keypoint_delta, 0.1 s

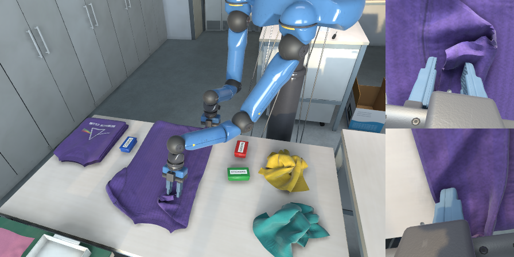R 25 895 1038, -4 99 -14, -95 0 31, 0. L -152 884 669, -14 94 -31, -92 0 40, 36. Base. Camera 1713, -5 63 78, 100 8 0

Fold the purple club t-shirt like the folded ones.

R501496500514501496485501505 L499500497504501499495501502 B500500500
